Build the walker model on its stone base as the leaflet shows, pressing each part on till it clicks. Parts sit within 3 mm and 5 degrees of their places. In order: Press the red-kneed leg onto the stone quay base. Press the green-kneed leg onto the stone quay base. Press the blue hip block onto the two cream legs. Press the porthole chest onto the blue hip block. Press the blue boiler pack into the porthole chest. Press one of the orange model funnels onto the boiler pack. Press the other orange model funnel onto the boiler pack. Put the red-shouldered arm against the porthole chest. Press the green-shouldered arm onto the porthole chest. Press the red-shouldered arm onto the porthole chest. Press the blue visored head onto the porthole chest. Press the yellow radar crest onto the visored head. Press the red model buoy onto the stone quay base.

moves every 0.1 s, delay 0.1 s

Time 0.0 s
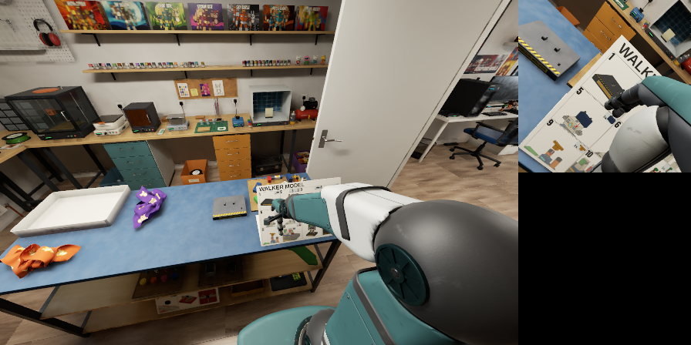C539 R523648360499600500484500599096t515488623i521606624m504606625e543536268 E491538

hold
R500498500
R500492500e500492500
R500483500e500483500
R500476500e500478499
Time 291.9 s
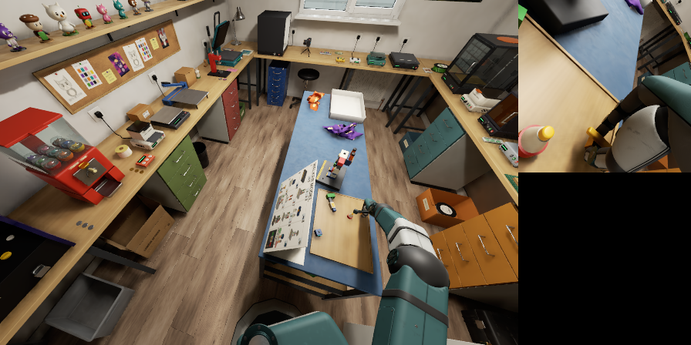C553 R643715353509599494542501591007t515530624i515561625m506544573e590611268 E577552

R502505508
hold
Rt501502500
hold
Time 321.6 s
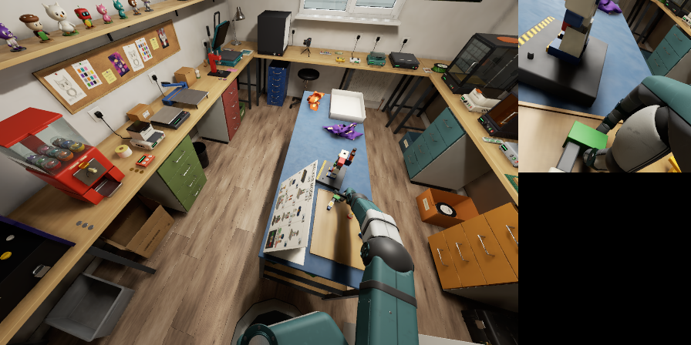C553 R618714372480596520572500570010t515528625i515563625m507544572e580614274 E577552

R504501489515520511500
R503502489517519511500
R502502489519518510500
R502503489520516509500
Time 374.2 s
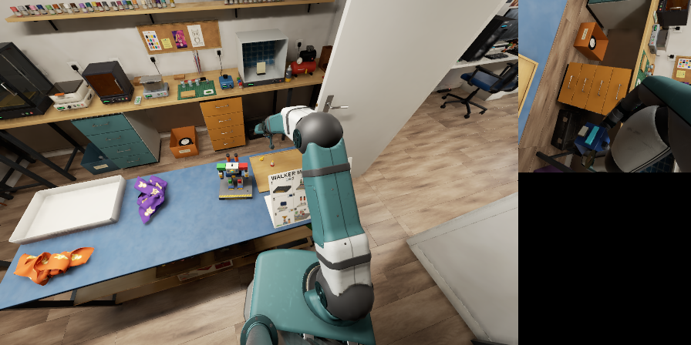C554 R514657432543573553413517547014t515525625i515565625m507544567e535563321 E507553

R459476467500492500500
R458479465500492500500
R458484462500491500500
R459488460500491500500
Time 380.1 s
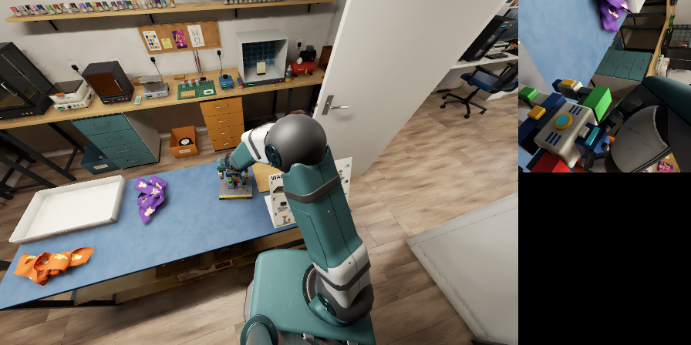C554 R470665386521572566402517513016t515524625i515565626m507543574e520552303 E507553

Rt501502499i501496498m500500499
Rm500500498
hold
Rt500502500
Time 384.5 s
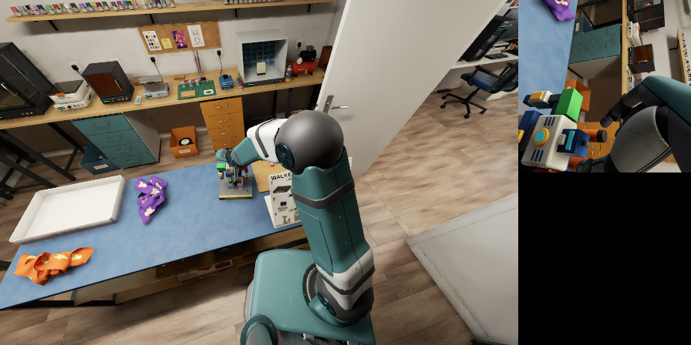C554 R470656385515586549409493541030t516516625i515578626m506543574e523548299 E507553

R502493504486520516500i500494500
R502493504487520516500t500505500i500493500
R502494504487520515500t500505500i500493500
R503495503487520515500i500493500
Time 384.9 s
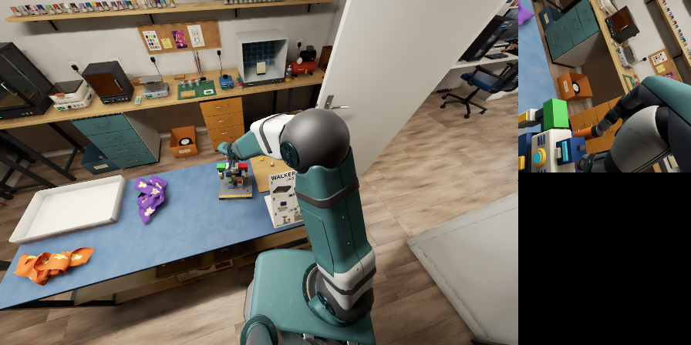C554 R470654385505596527428485567020t516522625i515570626m506543574e525547299 E507553

R503495504487521515500t499505500i500493500
R503496504488521515500t499505500i500493500
R503497504488521515500t499506500i500493500
R503497503488521515500t500506500i501493500
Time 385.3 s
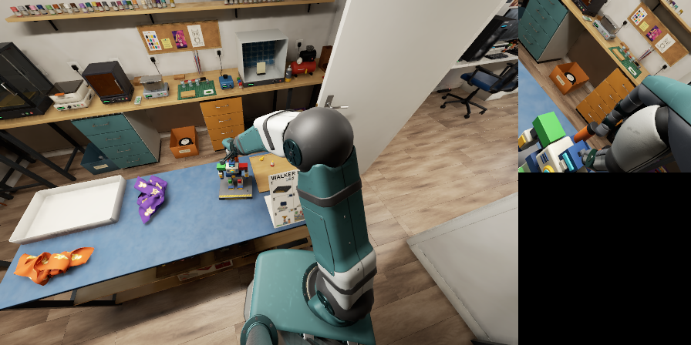C554 R470652386489599510455486588010t515528625i516562626m506543574e526547299 E507553

R503498503488521515500t500506500i501493500
R503499503490519513500t500506499i501492499
R503501503491517512500t500506500
R503505503493514509500t500505500
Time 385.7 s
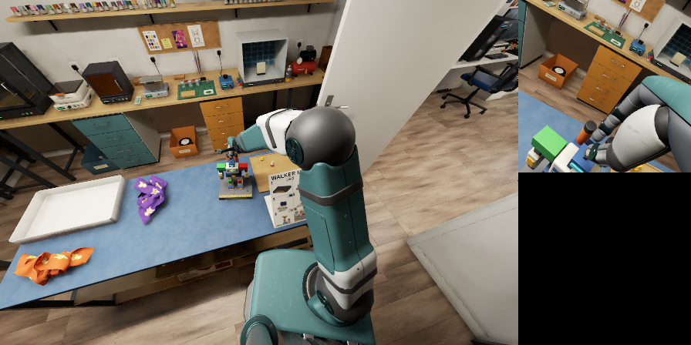C554 R471651387471596500484495599000t515535624i517553626m506543574e527547300 E507553

R503509502495510506500t500504500i500498500
R502507501497505503500t500506500
Rt500504499i500497499
Rt501512496i502488496m500500498
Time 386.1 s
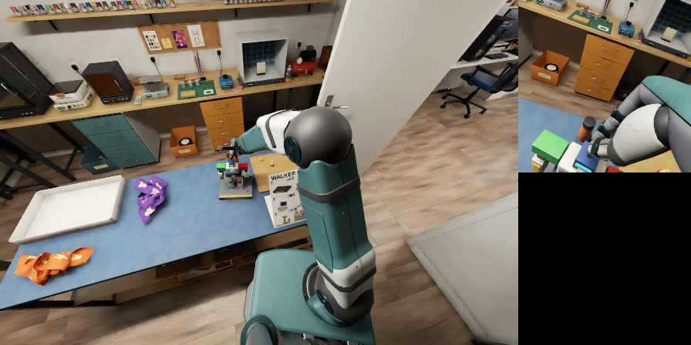C554 R471654387463593497496501600000t515539625i516552626m506543574e527548302 E507553

Rt502514495i503486495m501500497
R500501500t501505498i501494498
R500506500t500503499i500497499m500500497
R501511500t500502499i499500500m500500497
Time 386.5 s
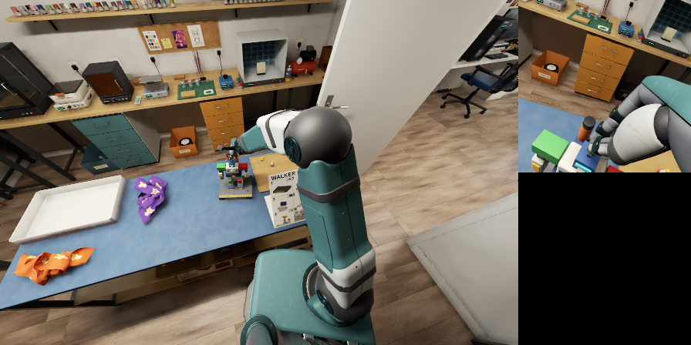C554 R471654387463593497496501600000t515540625i518550625m507543571e527548302 E507553

R501512500m500500499
R501510500t500506498i500498499m500500501
R500509500m500500501
R500508500m500500499
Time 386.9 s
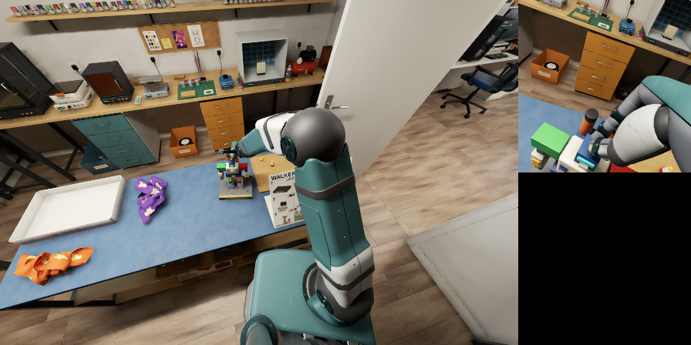C554 R471659387463593497496501600000t515540624i517551626m506543570e526550304 E507553

R500510500t501509497i501492497
R501513500500500500500t501512497i502488496
R501514499t501508498i502492497
R501515499t501509498
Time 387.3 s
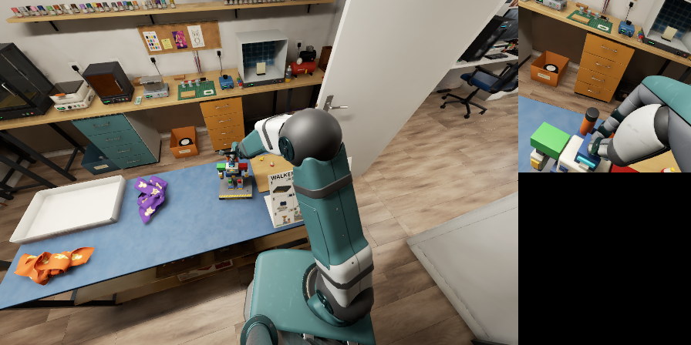C554 R471660388462593499496500600000t515539625i517549625m506543569e525551306 E507553

Ri501493497m500500501
hold
hold
R500506500
R500498500
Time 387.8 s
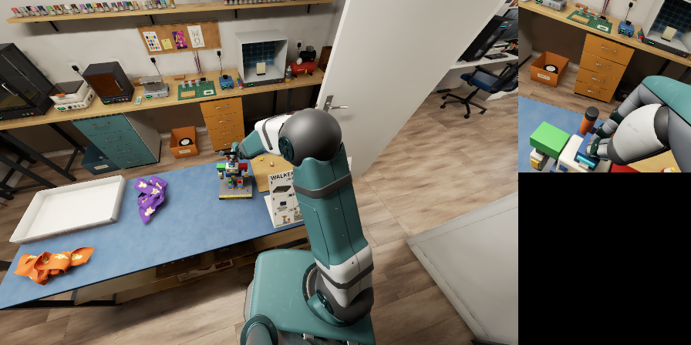C554 R471660388462593499496500600000t516537625i518547624m506543570e525551306 E507553

R500489500
R501483499t501513497i501494498
R501486500t500505499i499503501m500500501
R500495500m500500502
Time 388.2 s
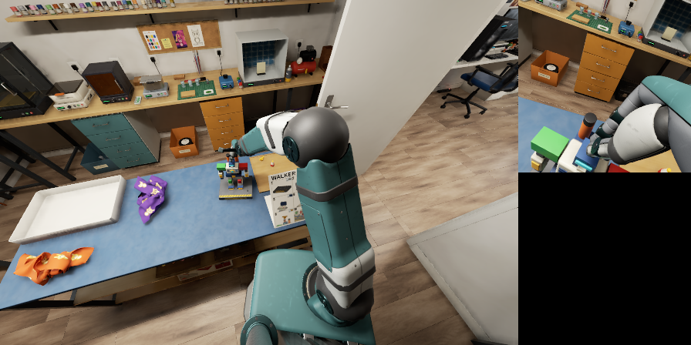C554 R471655387463593498496501600000t515538626i517548625m506543570e527549303 E507553

Rt501505499m500500503
Rt501508498i501496499
Rt501510497i501494498m500500501
Ri501493498m500500499
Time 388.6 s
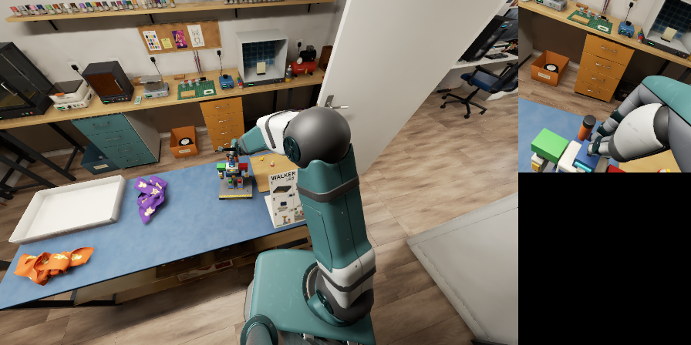C554 R471655387463593498496501600000t514540625i517551625m506543573e527548302 E507553

R502494504501499499500i501494498m500500497
R504486510501498497500t501505498i500497499
R509486519504494493500t501503499i500499500
R513493528507489488500m500500501
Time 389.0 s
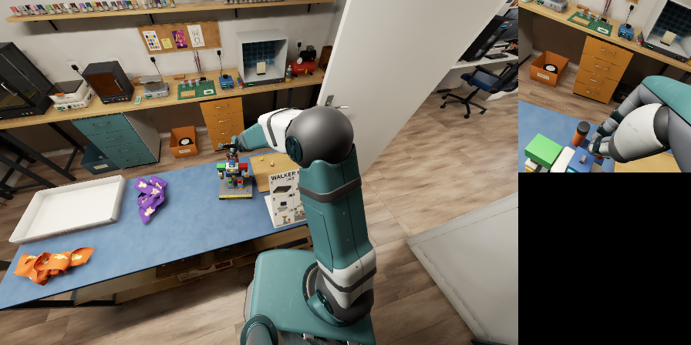C554 R472651390466594498494500600000t514540625i517551625m506543570e528548302 E507553

R516502534509484484500t501501499i500502500
R519509537509482482500t501492500i500509501m500500503
R522516538510482481500t501483499i499518500m500500503
R524522538510481481500t501482500i499519500
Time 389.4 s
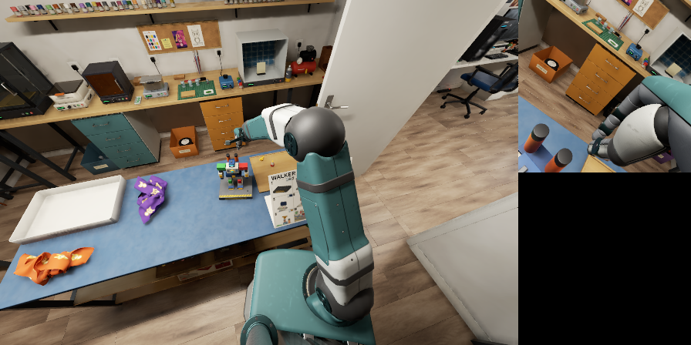C554 R480653405488599505470492595000t515537625i517556626m506543572e528552308 E507553

R526529537510482480500i499513499
R526534536509482481500t500494500
R526538533508484482500
R526542530507485483500
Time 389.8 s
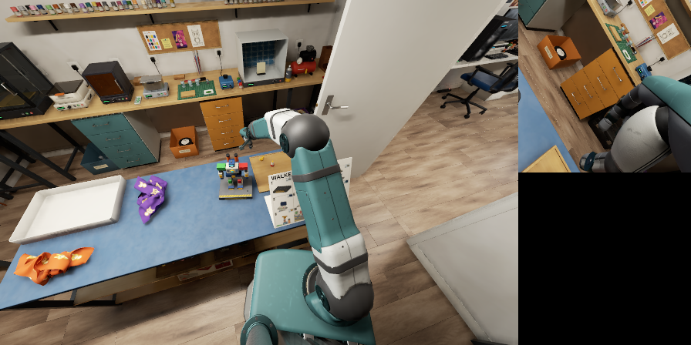C554 R491665420513598518444492583021t515522625i516572625m506543574e528563320 E507553

R524546526507487485500
R522549523506489487500i500499500
R519550518505492490500t500501500
R515548514503495493500
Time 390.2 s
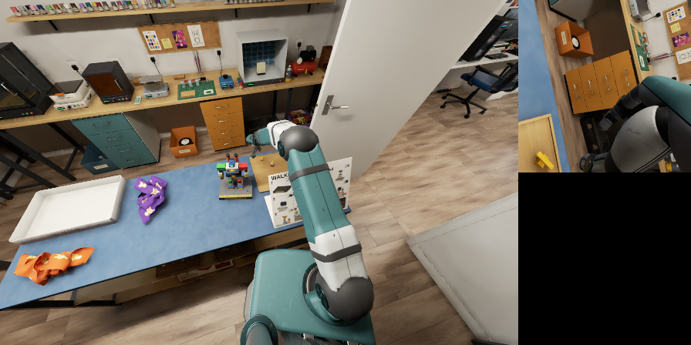C554 R501685431528591529429499571021t515522624i516572625m506543574e529579330 E507553

R511542509
R507535506501500499500
R504524503
R502511501
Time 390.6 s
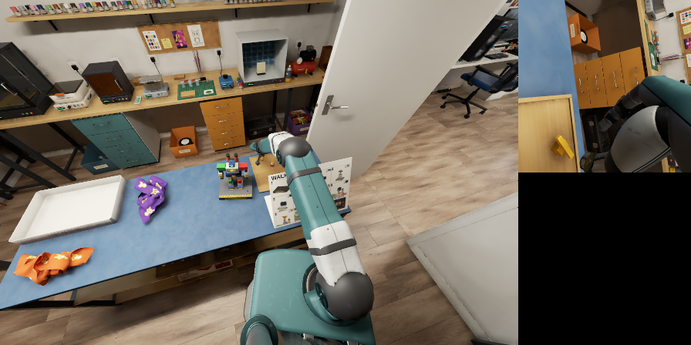C554 R505701435532589532427501569020t515523624i516571625m506543574e530593336 E507553

hold
hold
hold
hold
hold
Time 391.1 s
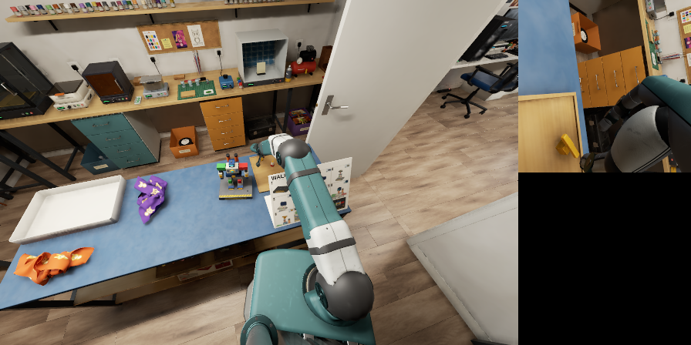C554 R505702435532589532428501569020t515523624i516571625m506543574e530596337 E507553

R499500500
hold
hold
R501501501
R502510502
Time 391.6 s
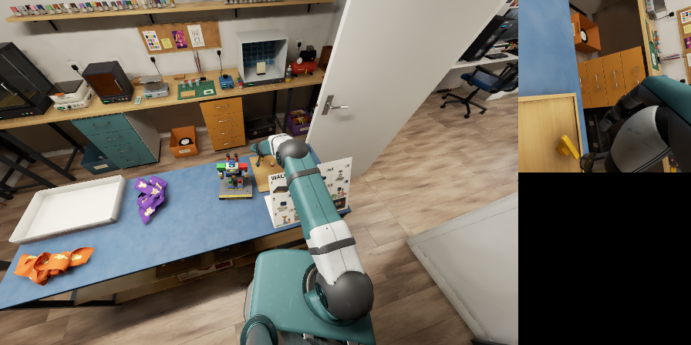C554 R505702435532589532427501569020t515523624i516571625m506543574e530596337 E507553

R504519504500501500500
R505526505
R505527506500501500500
R505524504
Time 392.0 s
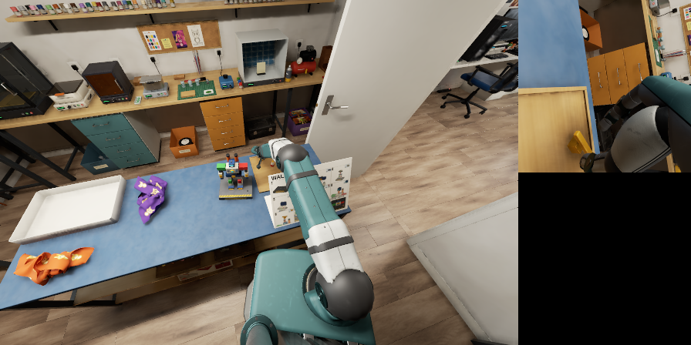C554 R507711437532589532428501570020t515523624i516571625m506543574e530602338 E507553

R503517503
R502509501
hold
R500500500
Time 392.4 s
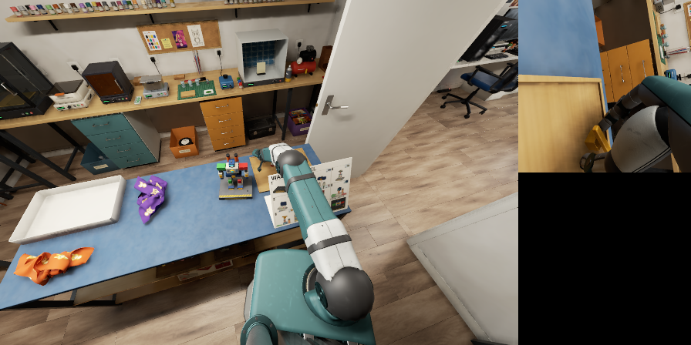C554 R508717438532589531429501570020t515523624i516571625m506543574e531610339 E507553

hold
Rt500505500i500496500
hold
Rt500505500i500495500
Rt500505500i500495500
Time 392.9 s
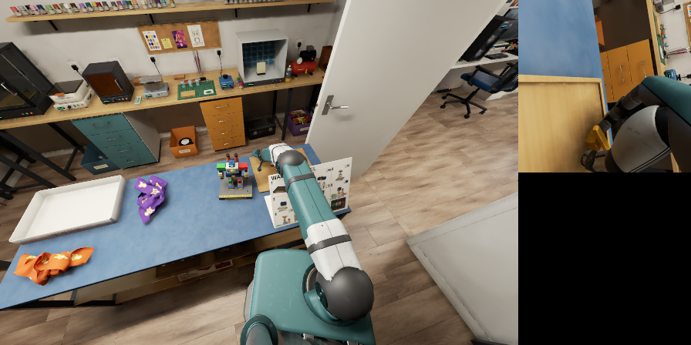C554 R508717438532589532429501570014t515527624i516568625m506543574e531610339 E507553

Rt500504500i500495500
Rt500504500i500495500
Rt500504500i500495500
Rt500504500i500495500
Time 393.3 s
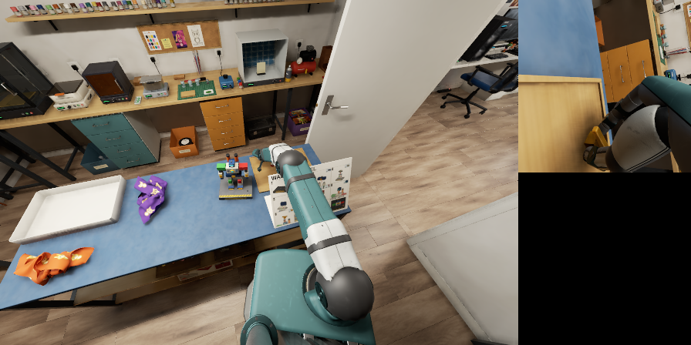C554 R508717438532589532429501570007t516531625i516563626m506543574e530610339 E507553

Rt500501499i500498499
Ri500499499m500500499
hold
Rt500501500
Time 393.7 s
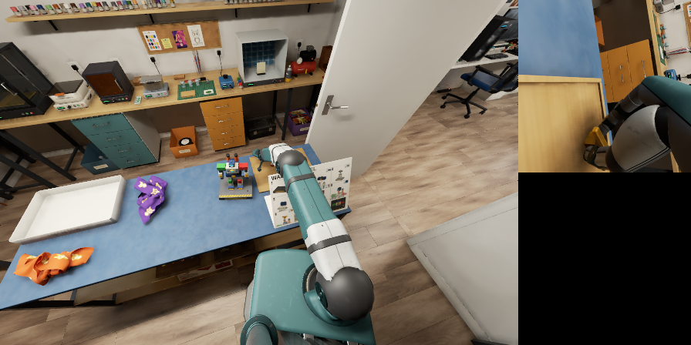C554 R508717438532589532429501570007t515531624i516562625m506543574e530610339 E507553

Rm500500499
hold
hold
R501500501497505504500
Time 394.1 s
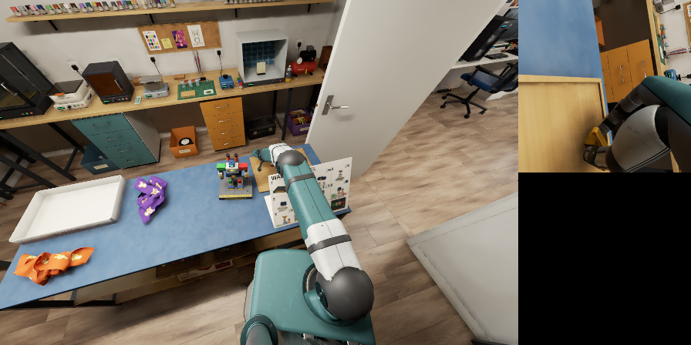C554 R508717438532589532429501570007t515531625i516562625m506544573e530610339 E507553

R501499502494510507500
R502499503491515511500
R502500502490518513500
R503500502491520514500
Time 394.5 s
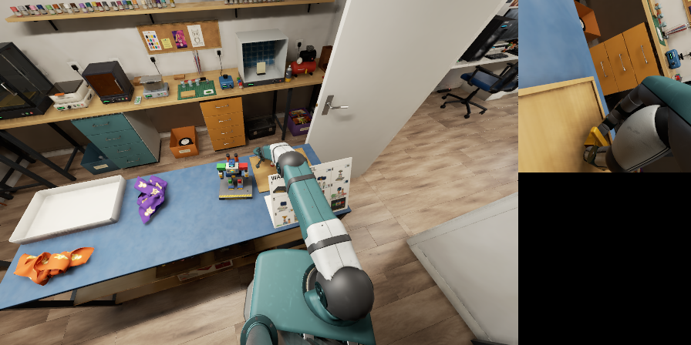C554 R508717439526595518441501581007t515531625i516562625m506544573e531612340 E507553

R503500503492521514500
R503500502493522515500
R503500501495522515500
R504500501496523515500
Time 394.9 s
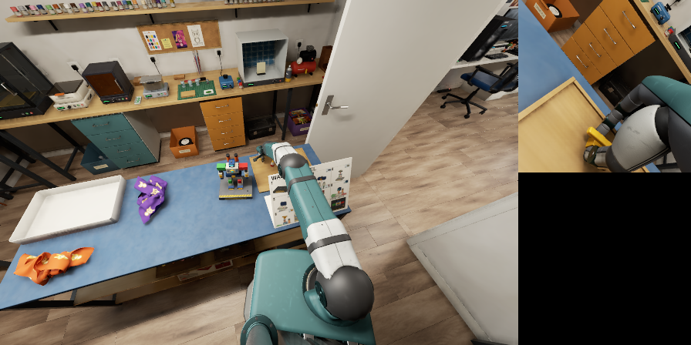C554 R509717439508600502468501595007t515531625i516562625m506544573e533615340 E507553

R504500501497523516500
R504500500499522516500
R504501499500522516500
R504501499501520515500
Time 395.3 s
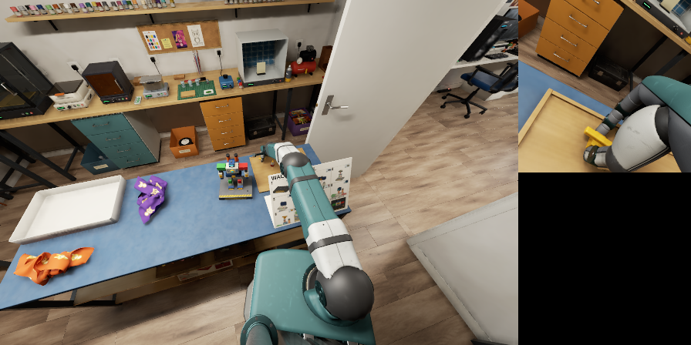C554 R509717439485599499500501600007t515531625i516562625m506544573e534614341 E507553

R503501499502517514500
R502501499502514512500
R502501499502511509500
R502501499501506505500
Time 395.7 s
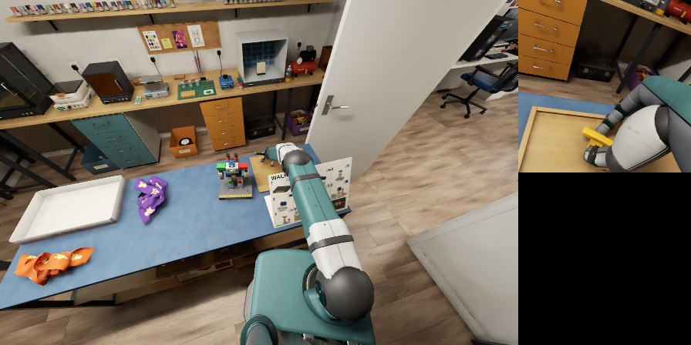C554 R509717439467594507524501597007t515531624i516562625m506544573e536611341 E507553

hold
hold
Rt500503499i500498500
R500500500t500504499i500497499m500500498
R500498500m500500497
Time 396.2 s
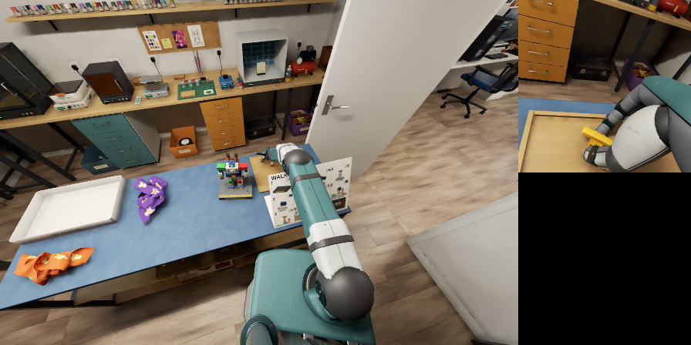C554 R510717439465593509527501596007t515531624i516562625m506544573e536611341 E507553

R500494500t500504499i500496499
R500489500m500500498
R500486500m500500498
R500486500
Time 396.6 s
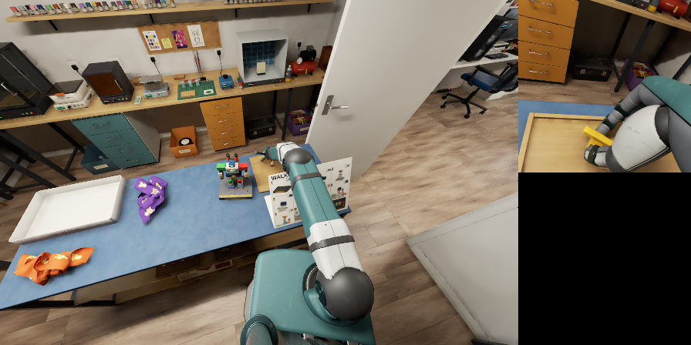C554 R510715439465593509527501596006t515532624i515562625m507544570e536608340 E507553

R500487501
R500491500
hold
hold
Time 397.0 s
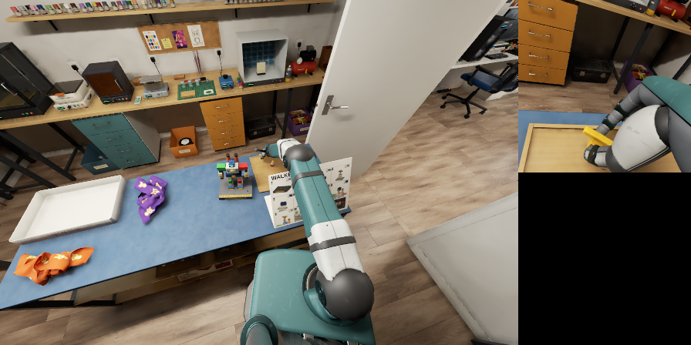C554 R510710439465593509527501596006t515532624i515561625m507544568e536604340 E507553

hold
R499489500
R497476498
R494463495500499500500
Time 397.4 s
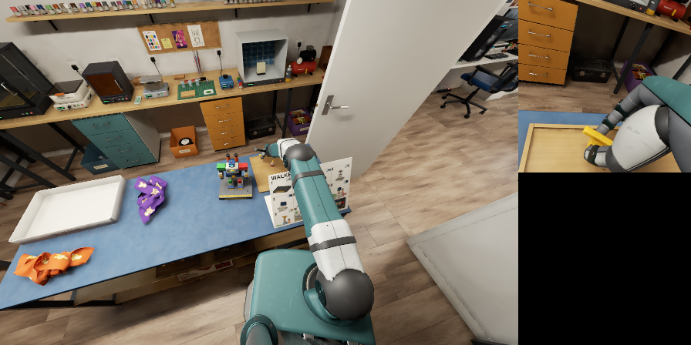C554 R510709439465593509527501596006t515532624i515561625m507544568e536603340 E507553

R490457492500498500500
R485453488500497500500
R481451483500497500500t501505499i501496499
R478452479500496500500i501495499m500500499
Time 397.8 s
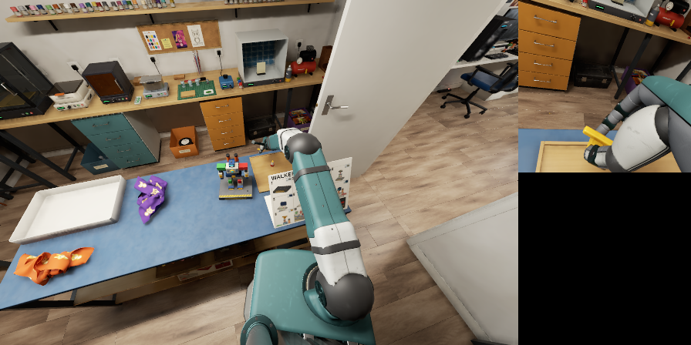C554 R506692436464593509524500597006t515532624i515561625m507544568e535588336 E507553

R475454476500495500500m500500498
R473457473500494500500t500505499
R471460471500494500500
R470463468499494500500
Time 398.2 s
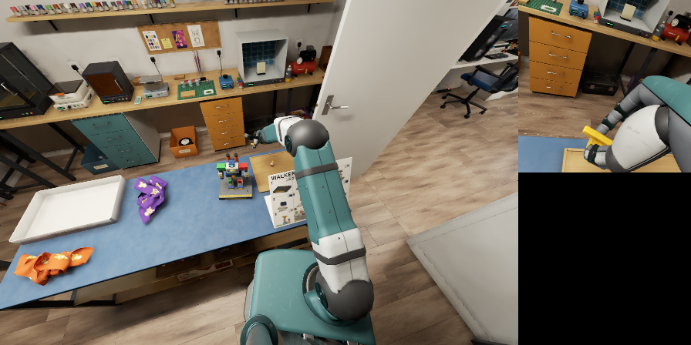C554 R496672426464593507518499598006t516532624i516561626m507544567e532571326 E507553

R469466464499493500500
R469470461500492500500
R469473459500492500500
R470479458500492500500
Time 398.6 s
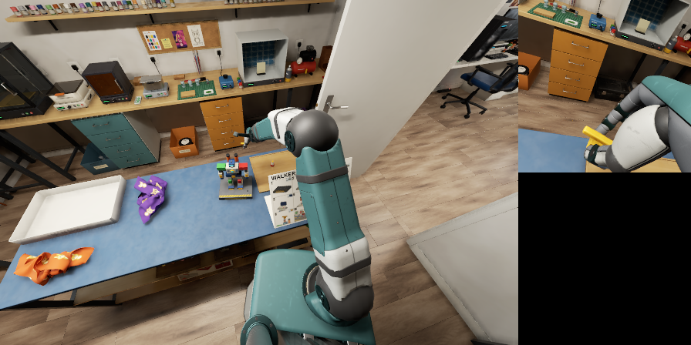C554 R485658411464593504509499600005t515532624i516561626m507544567e530557315 E507553

R472485458500492500500
R475493461500493500500
R479499467500494500500
R486508477499496500500
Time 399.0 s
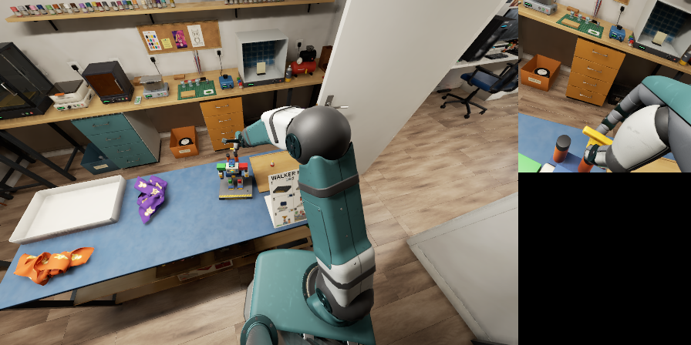C554 R474651395463593501498498600005t515532624i516561626m507544567e528549304 E507553

R492513486499497500500
R496511494
hold
R499500499
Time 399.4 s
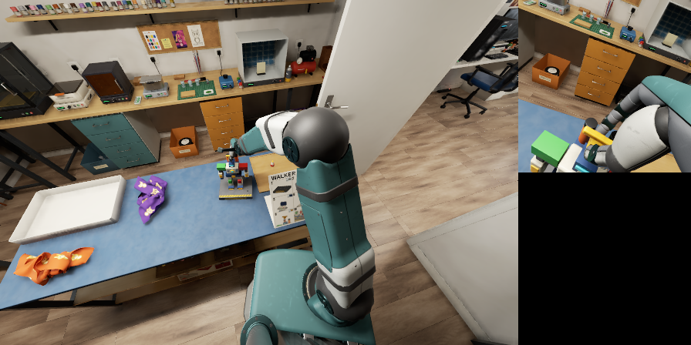C554 R470655388464593499494498600005t515532624i516561626m507544567e526549302 E507553

hold
R500500500
R501504499500499500500
R502507498501499499500
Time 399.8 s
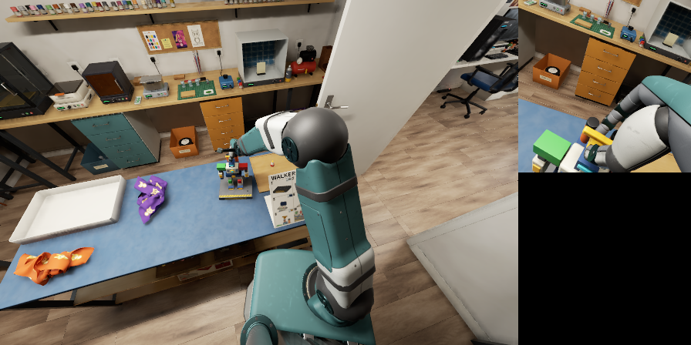C554 R470655388464593499494498600005t515532624i516561626m507544567e526549302 E507553

R502507498
R501505499
R500503499
R500502500
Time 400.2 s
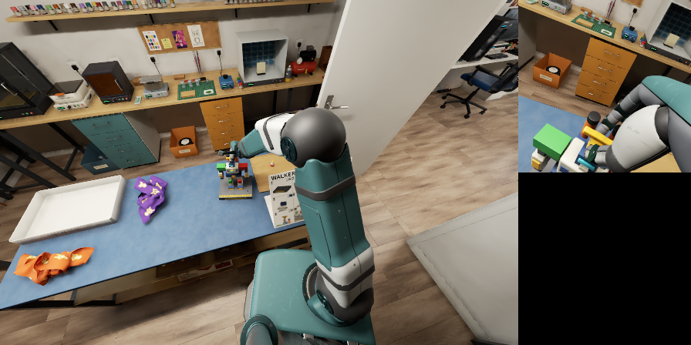C554 R471658387464593499493498600005t515532624i516561626m507544567e526550303 E507553

R500502500
R500502500
R500503500
R500503500
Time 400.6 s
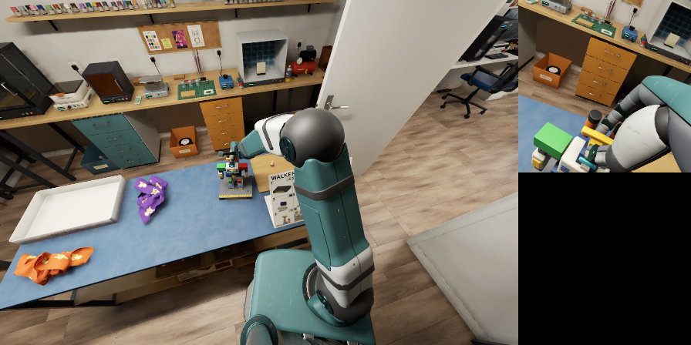C554 R470659387464593500493498600005t516532624i516561626m507544567e526550304 E507553

hold
R501502500
hold
hold
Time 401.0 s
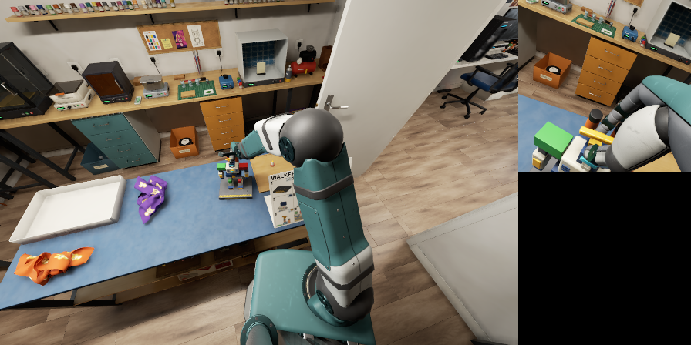C554 R470659387464593500493498600005t516532624i516561626m507544567e525550304 E507553

R500499500
R500497500
hold
R500498500
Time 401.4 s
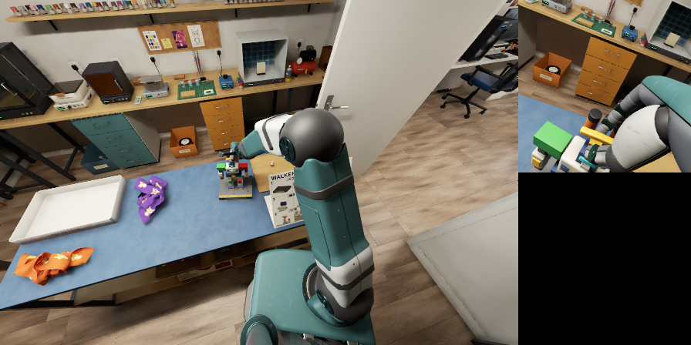C554 R471659387464593499493498600005t516532624i516561626m507544567e526550304 E507553

hold
hold
R501500500501504505500
R503501500503507509500
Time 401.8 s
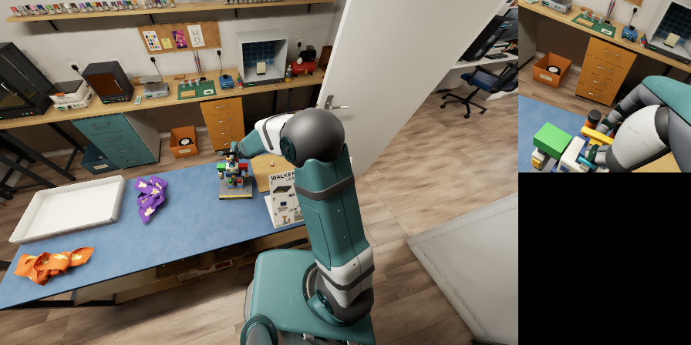C554 R471658387464593500493498600005t515532624i516561626m507544567e526550304 E507553

R503502499502505507500
R501502500501502503500
R500503500
R500503500
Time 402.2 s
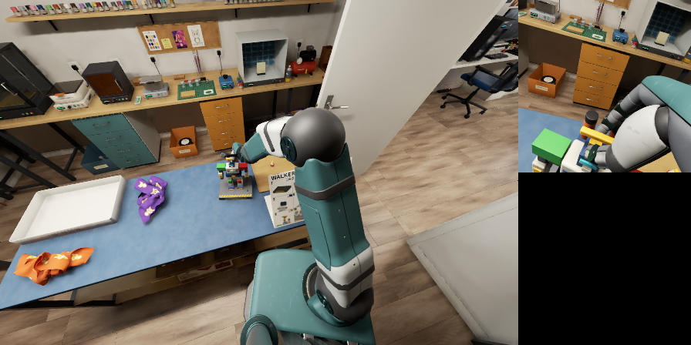C554 R471659387456590505500495600005t516532624i516561626m507544567e526550304 E507553

R501503500
R500502500
hold
hold
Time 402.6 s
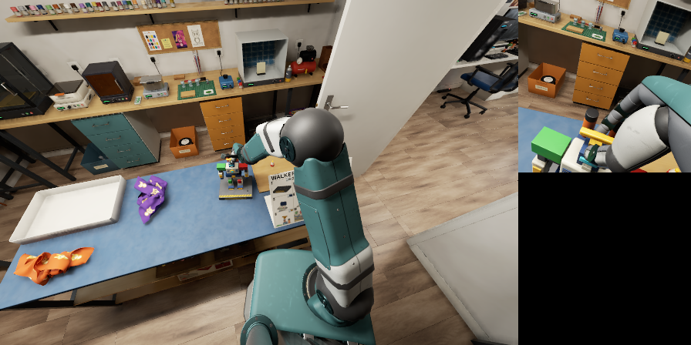C554 R471660387456590505500495600005t515532624i516561626m507544567e526550304 E507553

hold
R500501500501499499500
R500502500502498499500
hold
hold
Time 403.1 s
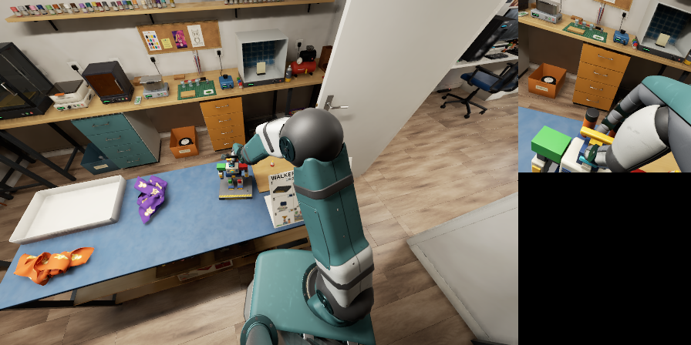C554 R471660387457590505498493600005t515532624i516561626m507544567e525550304 E507553

hold
Rt500502499i500498499
Rt500499500i500499500
Rt500498500i500502500
Rt500496500i500504500
Rt500493500i500507500m500500502
Rm500499503
Rt500496500m500498504
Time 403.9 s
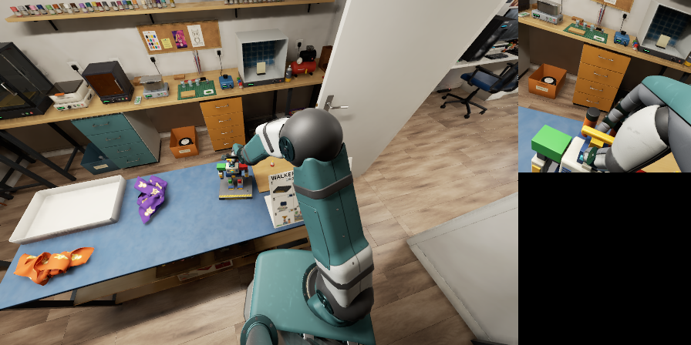C554 R471661387457590505498493600011t515528624i516565626m507544567e525551304 E507553

Rt500499500m500499504
hold
Rm500500502
Rm500501502
hold
